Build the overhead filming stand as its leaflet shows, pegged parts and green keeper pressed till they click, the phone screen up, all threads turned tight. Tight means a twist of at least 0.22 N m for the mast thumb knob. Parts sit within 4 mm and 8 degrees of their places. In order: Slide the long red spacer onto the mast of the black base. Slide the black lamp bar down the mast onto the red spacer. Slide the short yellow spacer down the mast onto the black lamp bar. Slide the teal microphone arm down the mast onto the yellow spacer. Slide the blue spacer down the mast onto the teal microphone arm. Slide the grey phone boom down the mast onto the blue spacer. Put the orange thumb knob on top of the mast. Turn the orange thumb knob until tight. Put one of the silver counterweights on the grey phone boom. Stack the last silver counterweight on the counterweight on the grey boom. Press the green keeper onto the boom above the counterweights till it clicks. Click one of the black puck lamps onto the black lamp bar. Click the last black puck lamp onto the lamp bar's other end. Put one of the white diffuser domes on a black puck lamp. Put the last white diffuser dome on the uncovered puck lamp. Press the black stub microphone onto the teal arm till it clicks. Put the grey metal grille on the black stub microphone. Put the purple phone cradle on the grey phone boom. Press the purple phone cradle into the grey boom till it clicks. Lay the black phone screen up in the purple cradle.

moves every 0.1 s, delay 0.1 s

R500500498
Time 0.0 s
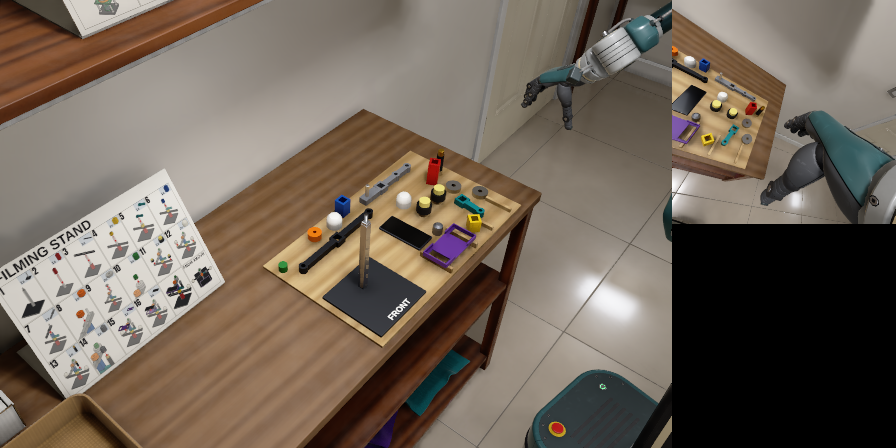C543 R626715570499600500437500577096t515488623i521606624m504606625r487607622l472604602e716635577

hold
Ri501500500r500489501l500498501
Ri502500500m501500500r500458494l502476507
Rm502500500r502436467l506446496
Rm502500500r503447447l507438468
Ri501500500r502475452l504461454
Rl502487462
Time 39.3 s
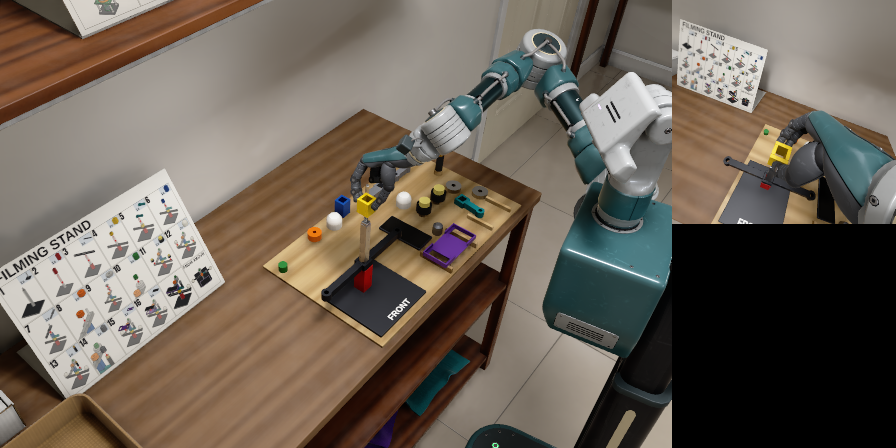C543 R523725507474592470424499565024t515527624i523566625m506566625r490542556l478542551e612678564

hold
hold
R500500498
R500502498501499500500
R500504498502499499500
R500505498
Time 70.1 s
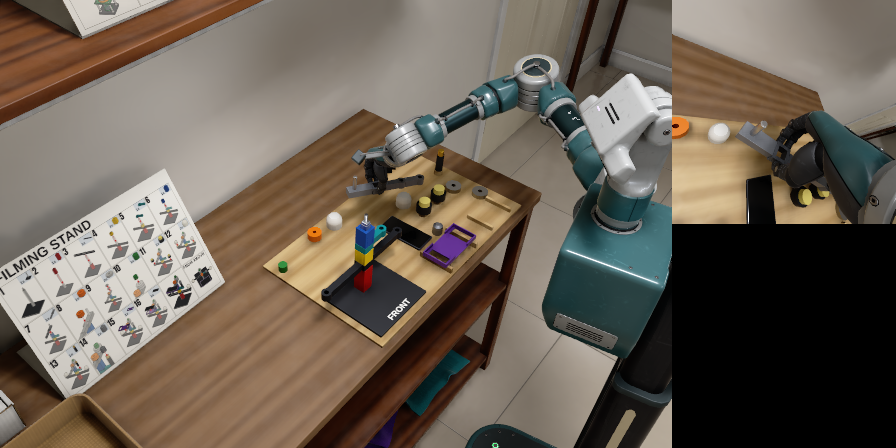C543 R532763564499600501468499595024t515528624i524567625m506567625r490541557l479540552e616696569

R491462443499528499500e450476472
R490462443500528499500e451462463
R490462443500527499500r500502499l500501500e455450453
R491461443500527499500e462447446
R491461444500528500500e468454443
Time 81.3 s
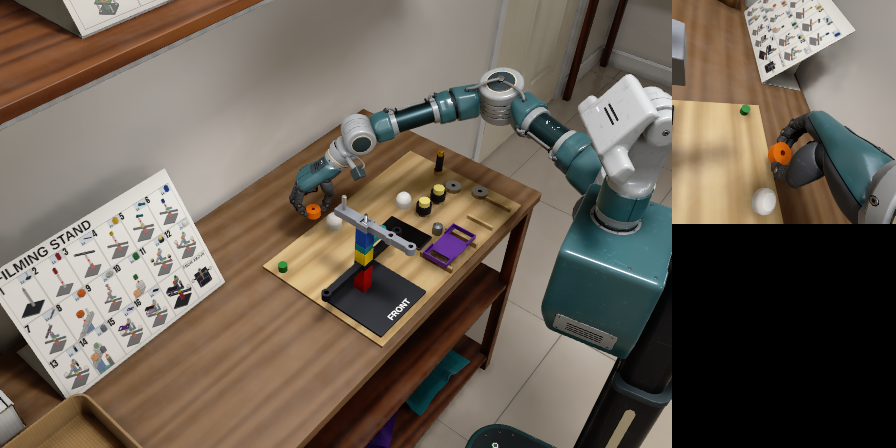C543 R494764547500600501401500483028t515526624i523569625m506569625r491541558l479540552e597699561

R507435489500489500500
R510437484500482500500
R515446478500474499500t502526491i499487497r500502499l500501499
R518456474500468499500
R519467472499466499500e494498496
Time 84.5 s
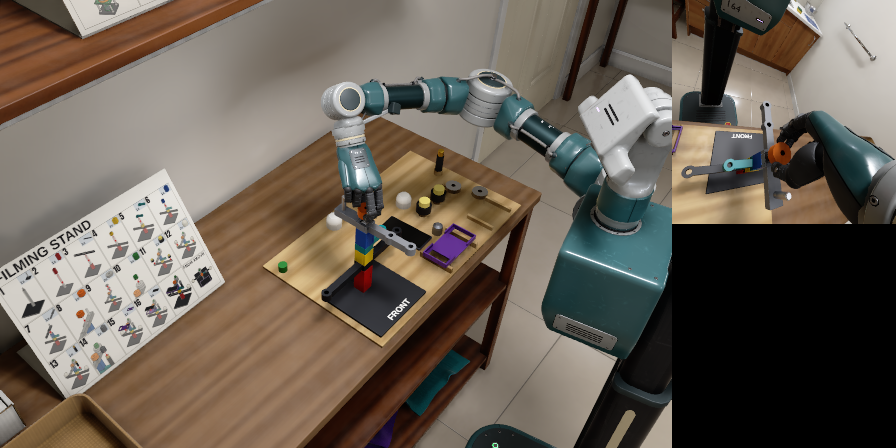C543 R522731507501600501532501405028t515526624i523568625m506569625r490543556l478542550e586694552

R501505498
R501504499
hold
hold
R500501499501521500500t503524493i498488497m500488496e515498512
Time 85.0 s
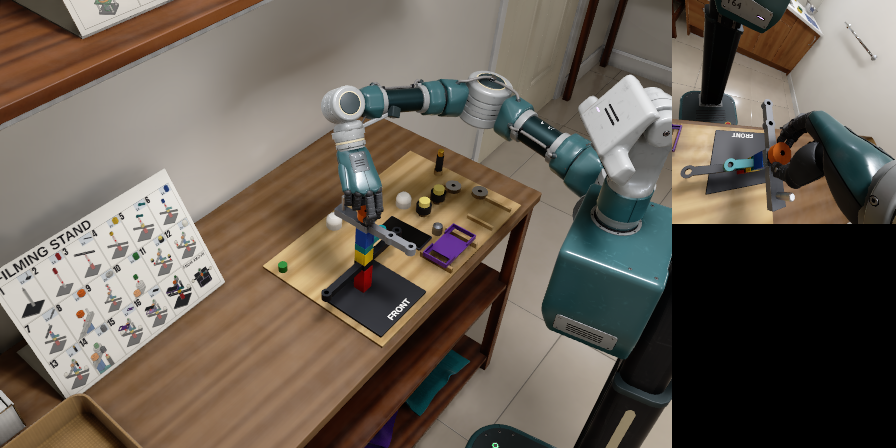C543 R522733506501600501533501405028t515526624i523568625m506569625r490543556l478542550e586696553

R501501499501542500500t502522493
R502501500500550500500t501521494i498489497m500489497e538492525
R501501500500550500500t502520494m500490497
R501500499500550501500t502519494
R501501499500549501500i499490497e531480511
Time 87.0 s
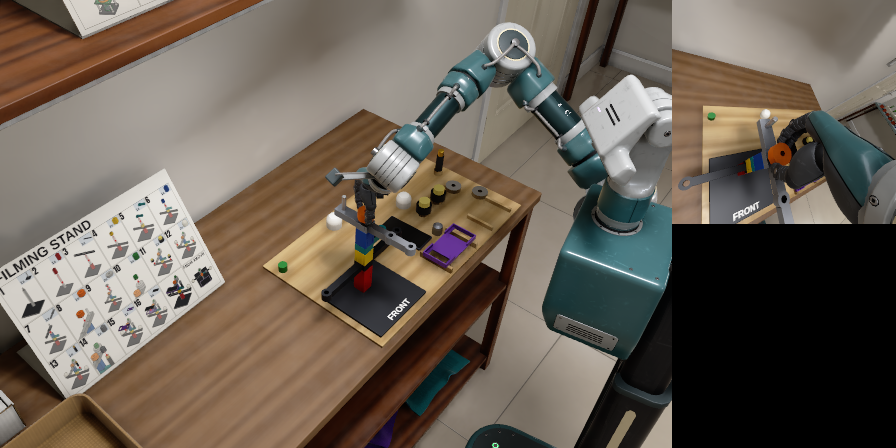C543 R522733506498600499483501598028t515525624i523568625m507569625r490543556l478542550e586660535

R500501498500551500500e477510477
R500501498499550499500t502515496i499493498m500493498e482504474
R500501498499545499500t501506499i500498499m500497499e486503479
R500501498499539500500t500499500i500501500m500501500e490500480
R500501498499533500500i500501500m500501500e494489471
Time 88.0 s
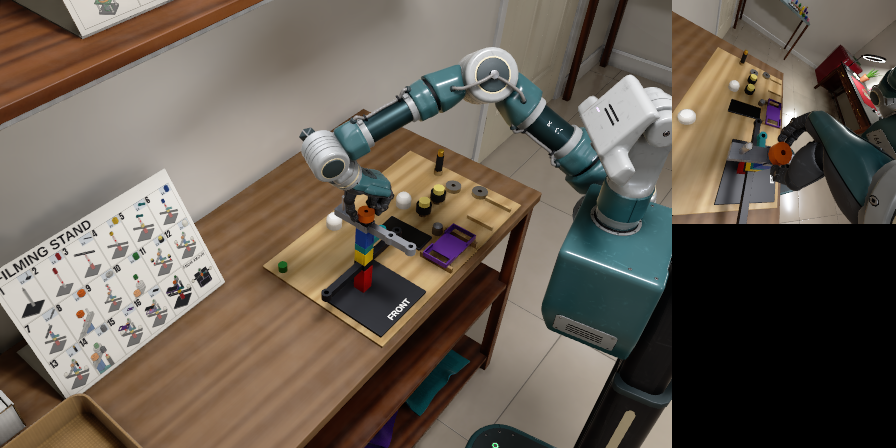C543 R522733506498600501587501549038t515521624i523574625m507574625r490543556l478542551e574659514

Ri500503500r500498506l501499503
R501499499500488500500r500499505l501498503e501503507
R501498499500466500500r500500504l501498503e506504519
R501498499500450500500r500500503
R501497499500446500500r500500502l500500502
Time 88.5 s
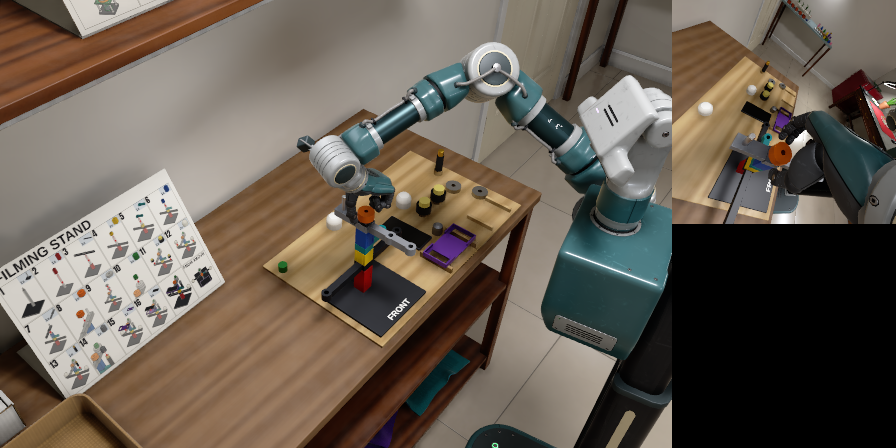C543 R522733506498600500566501575047t515516624i523578625m507578625r490541563l479538557e575659518

R501496498500446500500r500500502
R501497498500446500500
R500498499500446500500r500500501l500501501e525501536
R500498499501446500500
R500498500501446500500l500501501
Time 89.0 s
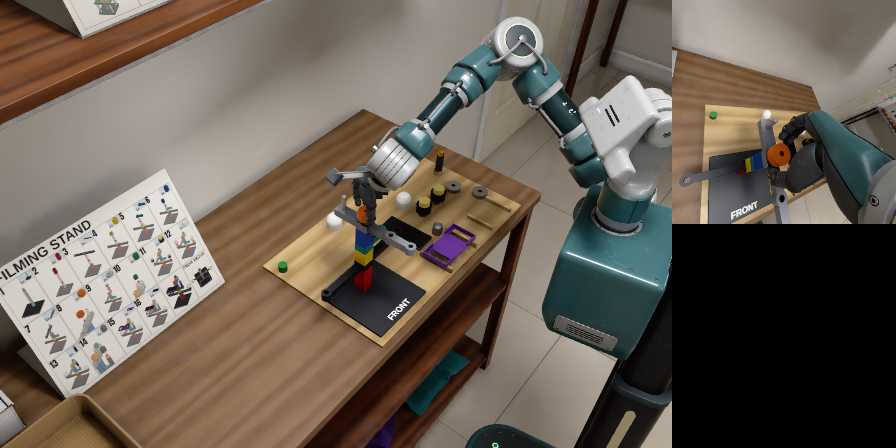C543 R522731506499600499470501595047t515516624i523578625m507578625r490541566l478539559e587655531

R501497499500446500500
R501498499500446500500e536517541
R501499499500445500500
R501500499500448500500e530524532
R500500499500454500500
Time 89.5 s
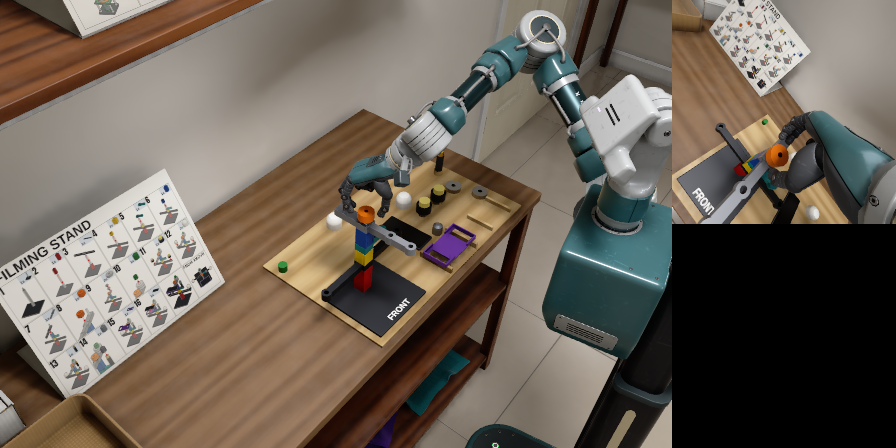C543 R522730506500600500403500523047t515516624i523578625m507578625r490541566l478539559e605662553

R500500499500458500500
R500500499500459500500
R500500500500459501500e501541517
R500500500500458500500e490554514
R500501500500455500500e480561507
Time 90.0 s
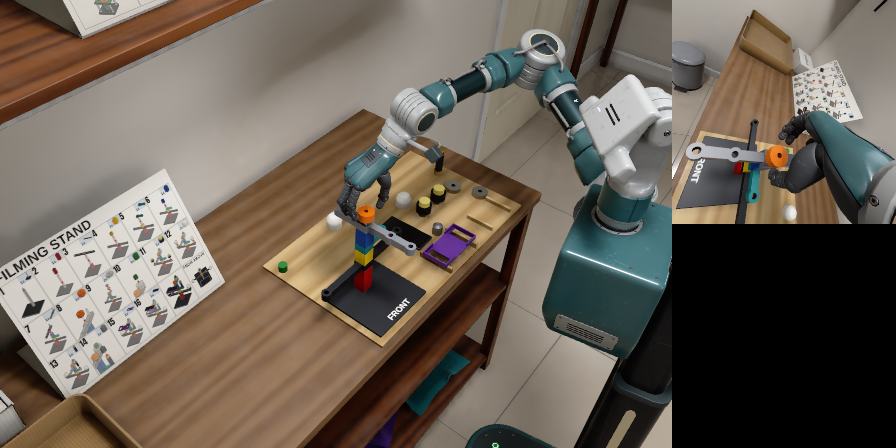C543 R522730506499600501415500447047t515516624i523578625m507578625r490541566l478539559e611678563

R500501499500451500500
R500502499500448500500
R501501498500446500500
R501502498500445500500
R500502498501445500500e459500470
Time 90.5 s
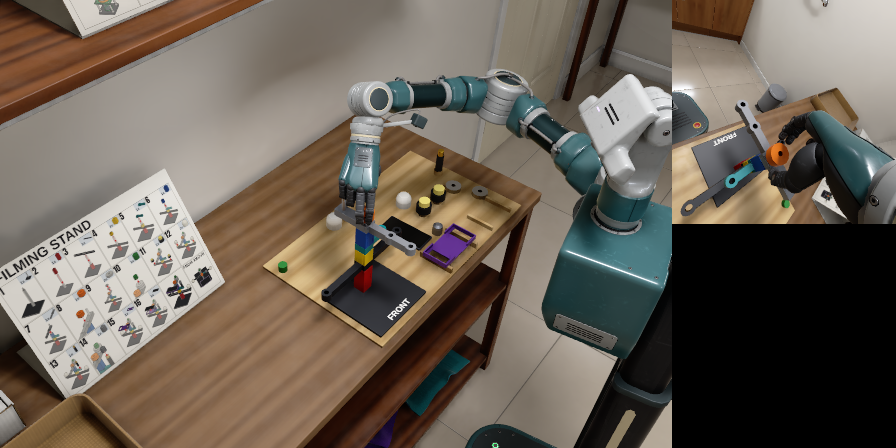C543 R522731506499600500483500401047t515516624i523578625m507578625r490541566l478539559e596699561

R500502498501445500500
R500501498501446500500e463488464
R501502498501450500500e472476467
R501500498502454500500e480463468
R501500499502454501500t500505500i500495500m499494500e484452465
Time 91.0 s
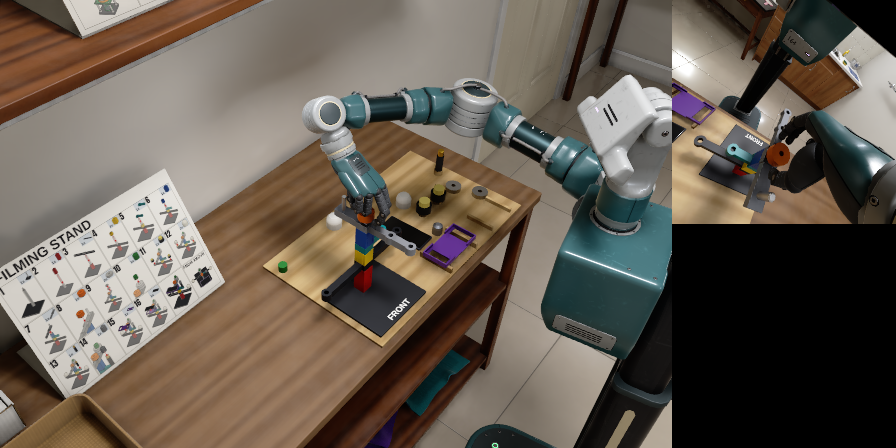C543 R522733506500600499579500439047t515516624i523578625m507578625r490541566l478539559e577695544

R500500499501452501500t500511500i500489500m499489500e487448460
R500500500501459500500t500511500i500489500m500488500e491461465
R500500499501478500500t500504500i500496500m500499500
R500500500500493500500t500503499m500500499r500500499
Rt500511497i499496499m500497498r500500497l501500497
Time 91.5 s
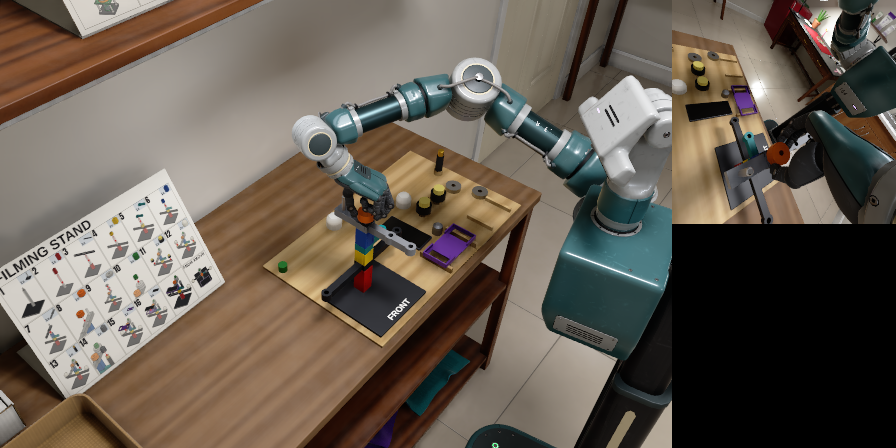C543 R522733506499600500600501499032t516523624i524570625m506570625r490541566l478539559e572674528

Rt501517495i499492498m500492497
Rr500500497
Rt502517496i499490498m500490497r500500497l501500498
Rl501500498
Rr500500497l500500498
R502500499r500500497l500500498
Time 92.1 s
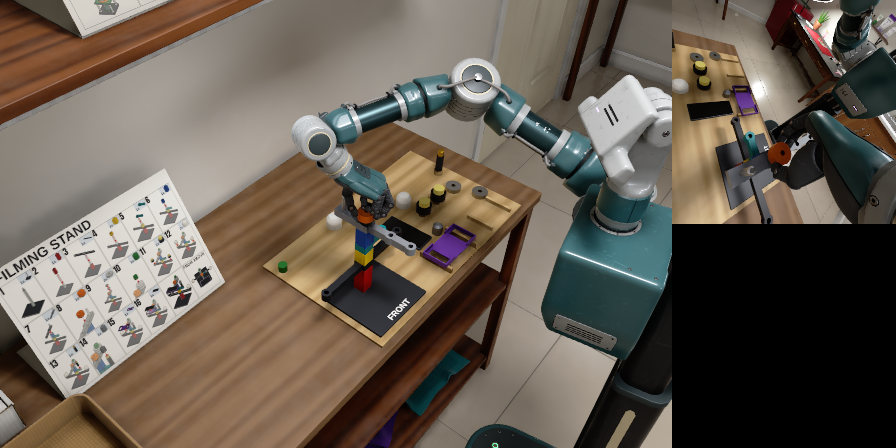C543 R522733506499600500600501499028t515525624i523569625m506569625r490540561l479539555e572675528

hold
Rr500501497l500501498
hold
hold
R501500499500523500500t502518495m499492498r499501499l500501499e503502506
R501501499500546500500
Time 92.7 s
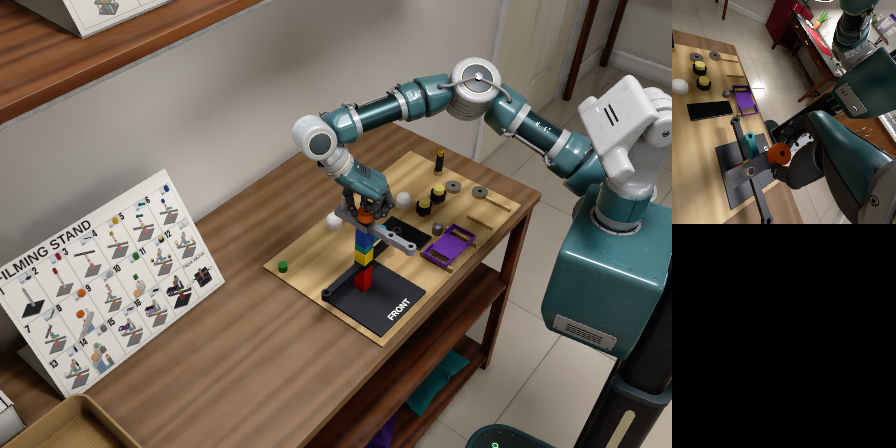C543 R522733506499600500600501499028t515525624i523569625m506568625r491541557l479540552e572674529

R501501499500554500500e516513531
R501500499500554500500r500501499l500501499e521515537
R501501499500555500500e528514540
R501501498500555501500e536517543
R501500498500555501500
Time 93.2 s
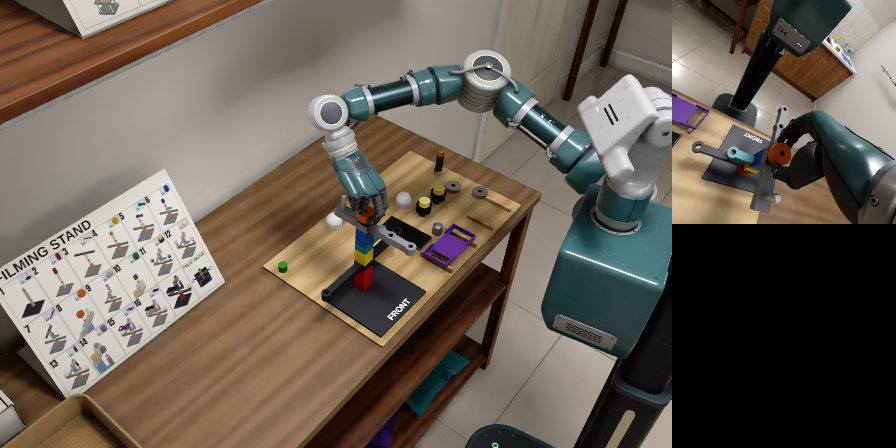C543 R522733506500600501558501418028t514525624i523569625m506568625r490542556l478542551e582679544

R501500499499555501500
R501500498500555501500e542485522
R501500498500554501500e540474513
R500500498500551501500
R500500498500549501500e526457491
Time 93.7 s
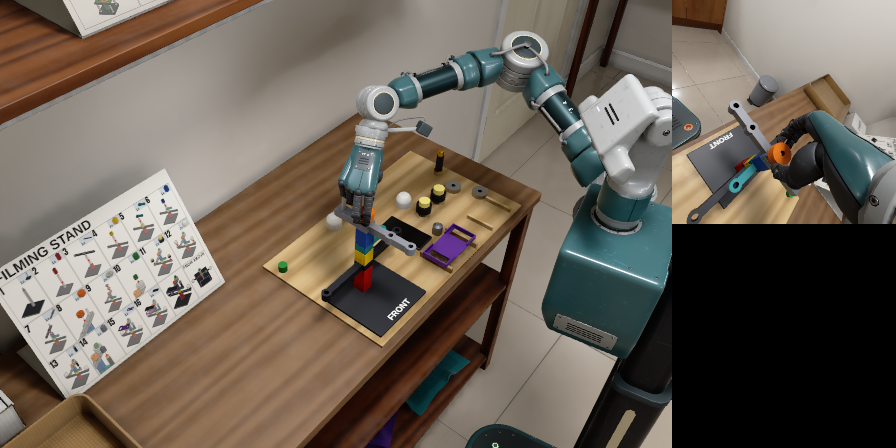C543 R522733506500600501460501408028t514525624i523569625m506568625r490543556l478542551e604675559

R500501497501547501500
R500501496501545500500e508432452
R500501497500541500500t504518495r500501500e499430433
R501500498500533500500e496449439
R501500499500526500500e496474462
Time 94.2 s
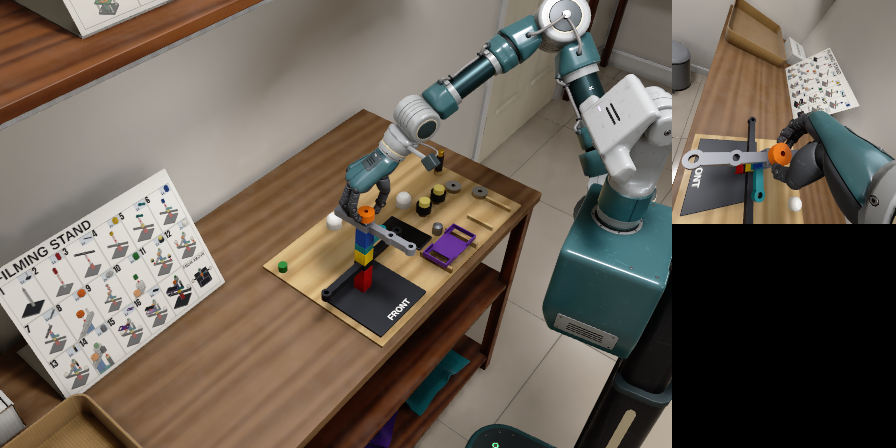C543 R522733506500600500405500470028t514525624i523568625m506568625r490543556l478542551e611644540

R501500499500523500500e496487477
R501500498501522500500e494491479
R500500497501526500500e491493480
R500501497501535500500e487498485
R500501498500543500500e481506493
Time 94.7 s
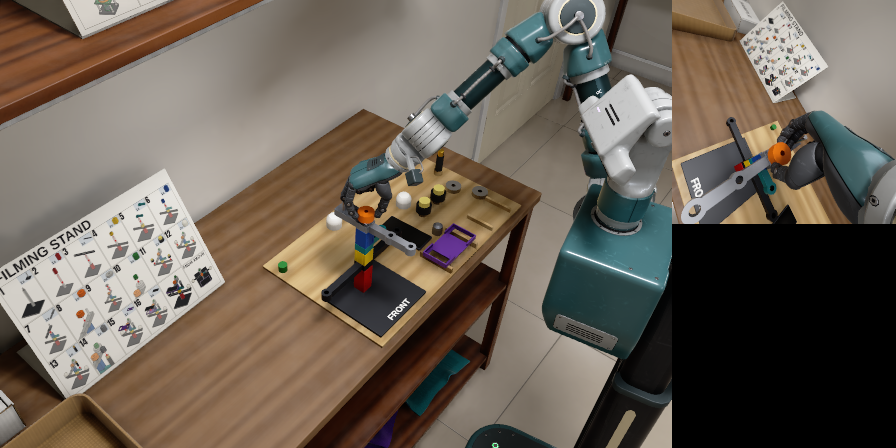C543 R522733506500600500401500516028t515525624i523569625m506568625r490543556l478542551e609635524

R500500498500549500500e473514500
R500500498500553500500e465522504
R500500498500555500500e460531506
R500500498500555500500e458539508
R500500498500555500500e458544508
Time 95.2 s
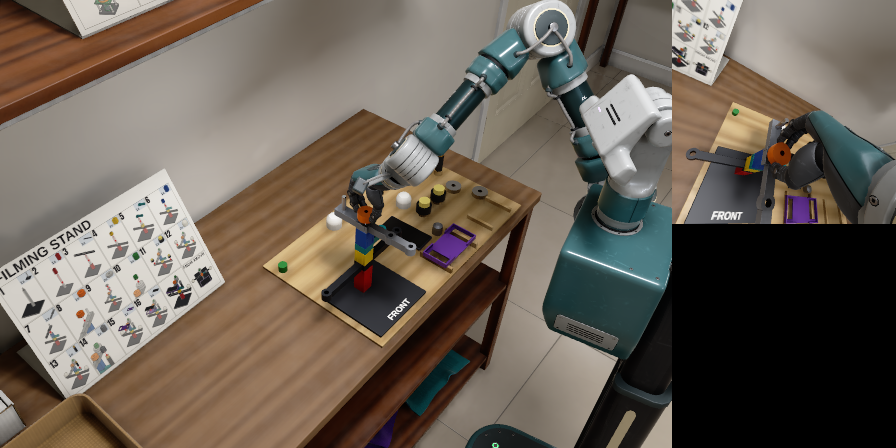C543 R522733506499600500453499588028t516525624i523569625m506568625r490543556l478542551e595643524

R500500498500556499500
R501500498500556499500
R501500498500554499500t502514497i499493498m500494498e477516481
R501500498499547500500t501505499i500497499m500497499
R501500498499539500500t500499500i500501500m500501500
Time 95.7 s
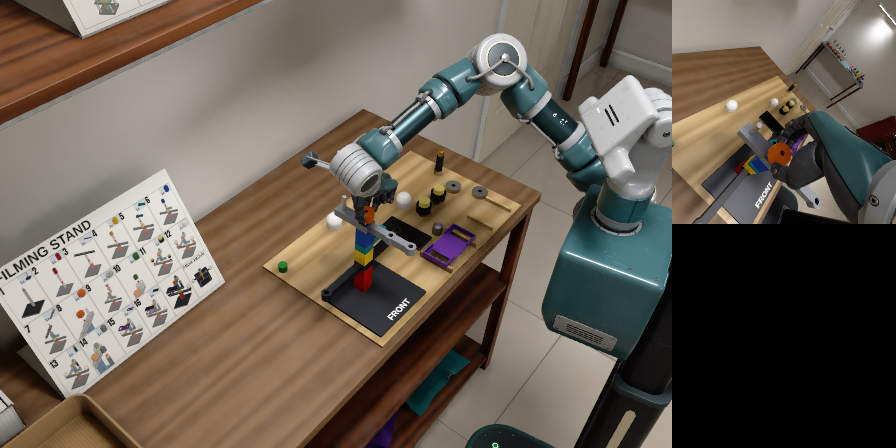C543 R522733506499600501551499586028t515525624i523569625m506568625r490543556l478542551e578658520

R501500498499534499500t500498500i500501500m500501500e490508491
R501500498500524499500t500498500i500502500m500502500e494498484
R500499498500511500500t501498500i500502500m500502500
Rt501495500i500505500m500506500r500499501l500500501
Rt500494500i500506500m500507500r500498503l501498503
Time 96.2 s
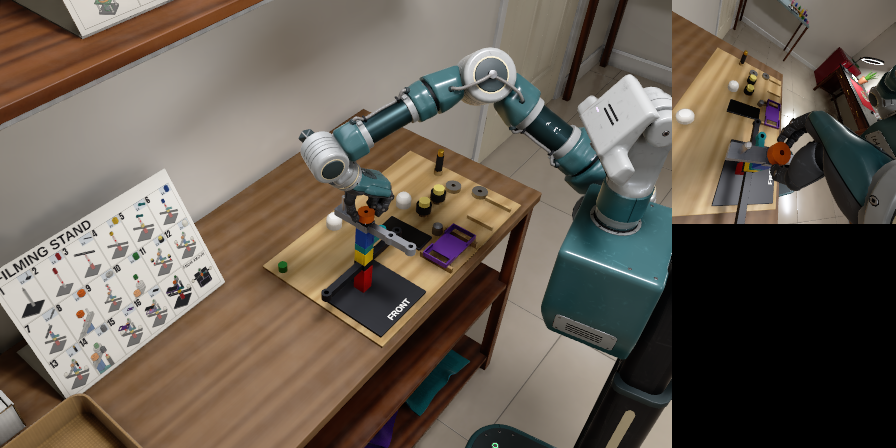C543 R522733506500600501587500549034t515522624i524572625m506571625r490543556l478542551e574659515

Rr500497505l501498506
Rm501503500r500498506l500499503
R501500499500494500500l501498503
R502499499500475500500l501499503e504501511
R501498499500456500500r500500502
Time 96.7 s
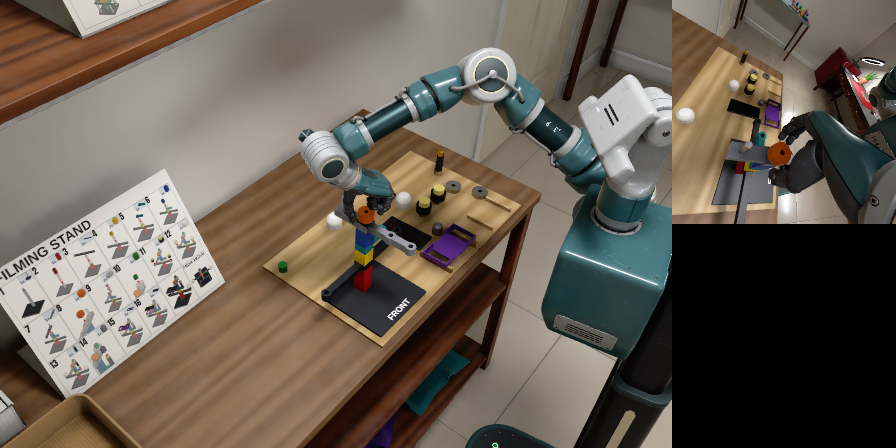C543 R522733506500600500585500552046t515516624i524577625m506578625r490540562l478540556e574659515

R501498500500447500500r500500502l500500502e515492519
R501497499500446500500r500500502l500500502
R501497499500446500500r500500502
R500498499500446500500t500500501
R500498499500446500500e530494531
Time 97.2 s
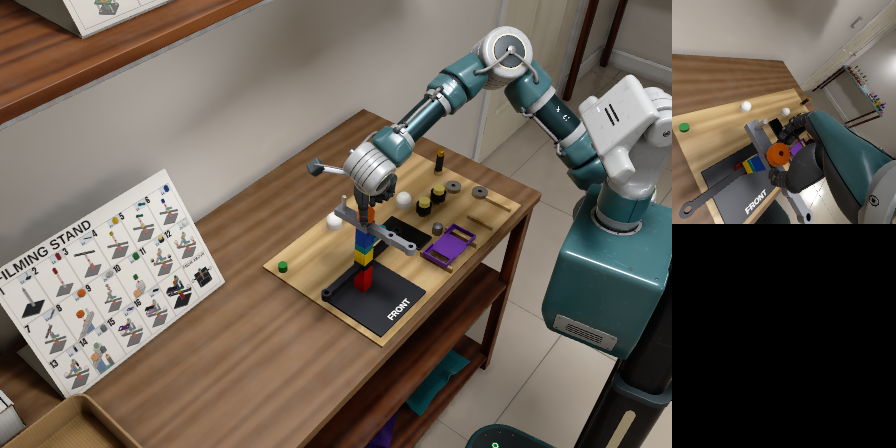C543 R522732506500600500508500600046t515516624i524577625m507578625r490540565l479539559e583655526

R501497499500446500500
R501497499500446500500e535506539
R500498499500446500500
R500499498500445500500e535520541
R501499499499447500500
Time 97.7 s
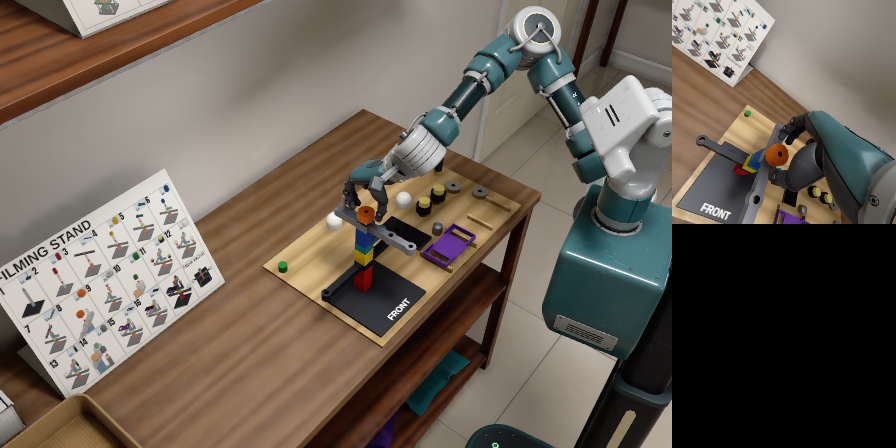C543 R522731506500600501419500558046t515516625i524577625m507578625r490540566l479539560e600657545

R501500499499453500500e526525531
R500500500499458501500
R499500499500460500500
R499500500500461500500e502540519
R500500500500461500500e497546517
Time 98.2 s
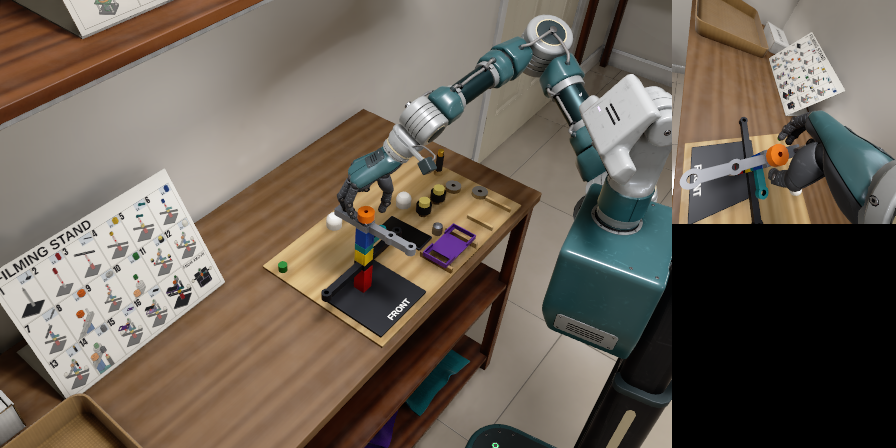C543 R523731506500600501403500475046t515516625i524577625m507578625r490540566l479539560e612670560

R501501501500459500500
R501500499500456500500
R500500498500453500500
R500502498500449500500e469520489
R500503498500446500500
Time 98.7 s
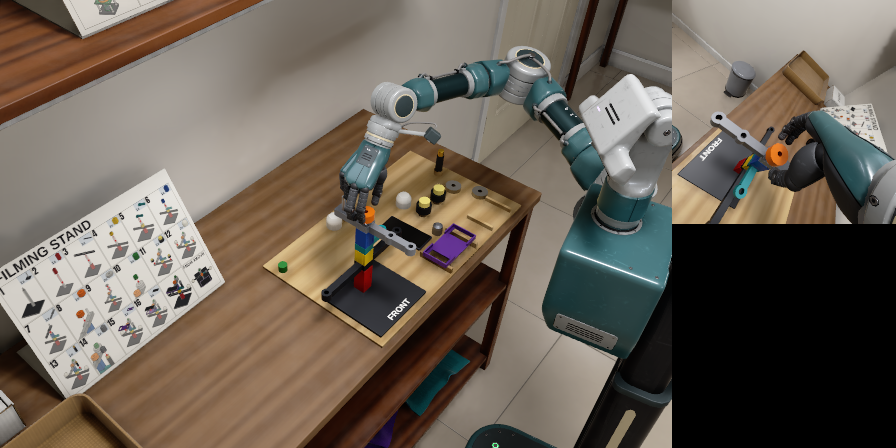C543 R522731506500600501442500418046t515516625i524577625m507578625r490540566l479539560e605689564

R500502498501445500500
R501502498501445500500e457507470
R501502498501445500500
R501502499501446500500e464498465
R500502499501449500500e470486465
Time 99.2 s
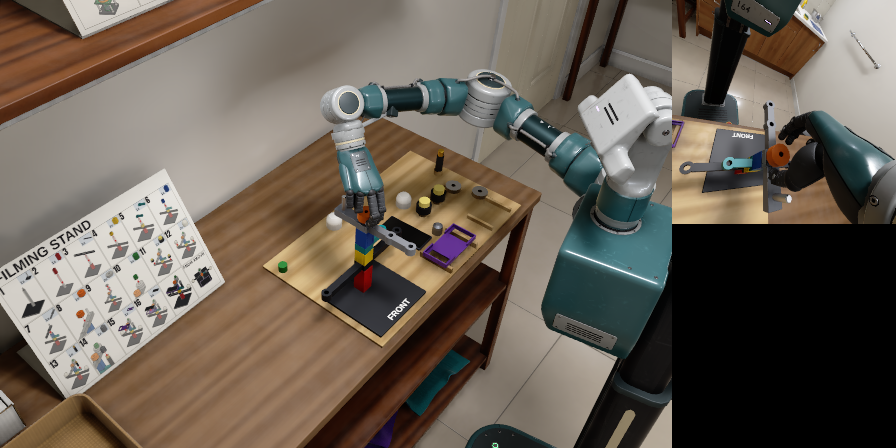C543 R522732506499600500548500412046t515516625i524578625m507578625r490540566l479539560e583695550

R500501498502451500500t500503500i500498500m500497500e477468464
R501500498502451500500t500508500i500492500m500492500e483453461
R501500499501452500500t500512500i500488500m500488500e489452461
R500500501501466500500t500505500i500494500m500495500e494470472
R500500500501485500500t500506498i500499499m500498499r500500499l500500499
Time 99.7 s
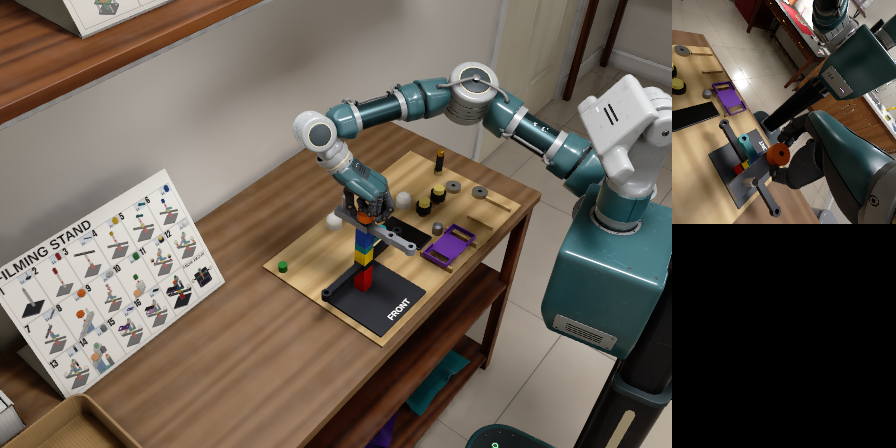C543 R522733506500600499599500486034t515522625i524571625m507571626r490540566l479539560e573678531

Rt500513497i499497499m499497498r500500497l500500497
Rt501520494i499493498m499493497l501500497
Rt501518495r500500497
Rt501519495i499490498m500490497r500500497l501501497
hold
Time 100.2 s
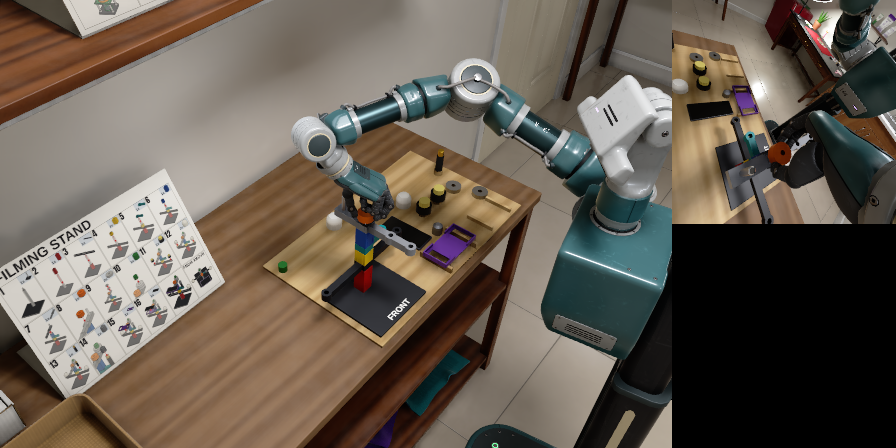C543 R522733506500600500600500499028t516525624i523569625m506569625r490540563l479539557e572675528

R502499499500516501500r500500497
R502500499500538501500r500500497l500500498e508503515
R501500499499551500500
R501500499500555500500t502520494i499492498m500492497r500501497l500500498e520509533
R501500499500555500500e527515541
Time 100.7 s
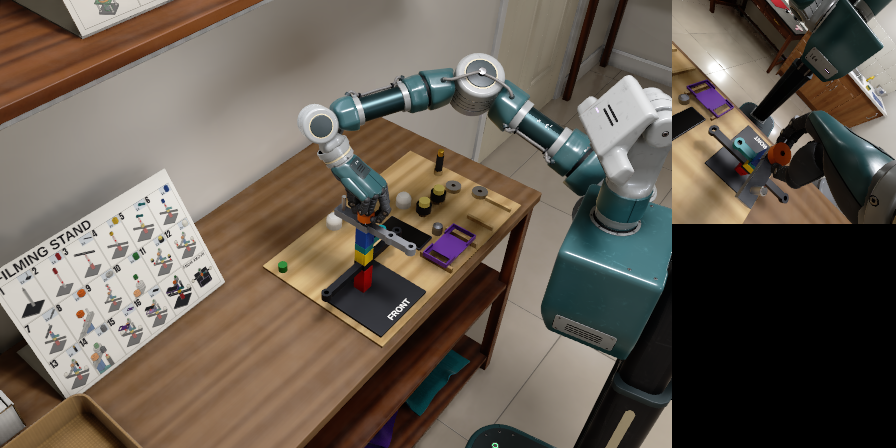C543 R522733506499600500583501445028t515525624i524568625m506568625r491540559l479540553e576675534

R501500499500555500500e532522544
R501500499500555501500r499501499l500501499
R501499498500555501500
R501499498500555501500
R500499498500555501500t504519495m500491497r500502499l500501499e541481517
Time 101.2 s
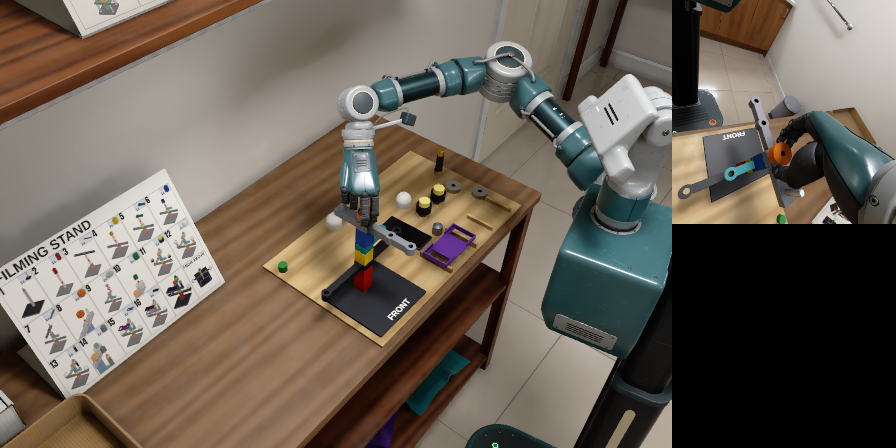C543 R522733506500600501496501400028t514525624i524568625m506569625r490541557l478541552e594681555

R500500498500553501500e536470507
R500499498500550501500
R500500498500547501500e521449481
R500500497501544501500
R500500496501542500500e501428439
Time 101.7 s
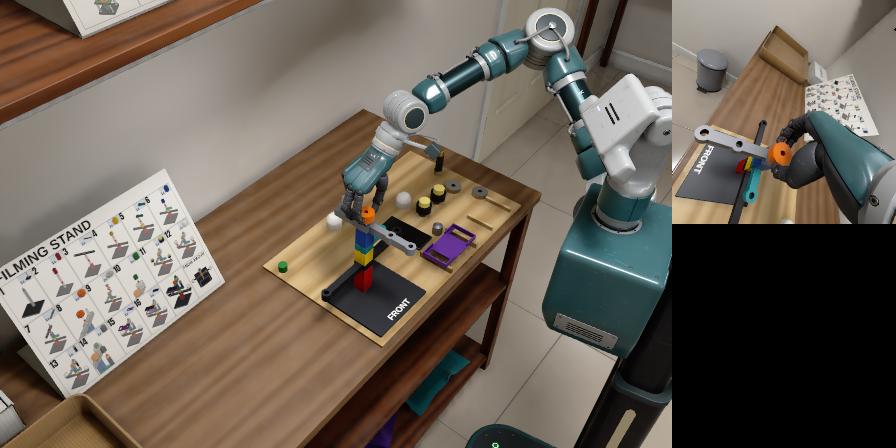C543 R522733506500600500421500438028t514525624i524568625m506568625r490543556l478542551e611663556

R500500498501535500500e496438433
R501499499501528501500e496463451
R501499499501524500500t506520495e496482471
R501500499501523500500e494488477
R501500498502524500500e493491478
